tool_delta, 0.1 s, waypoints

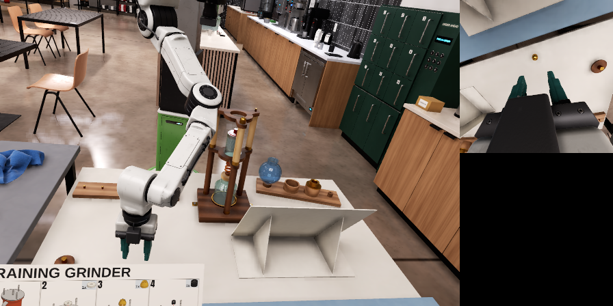R -156 655 602, 0 100 0, -100 0 -3, 46. Base. Camera 818, 7 47 88, 99 -15 0

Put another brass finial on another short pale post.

R499498524500500500500 B500500500
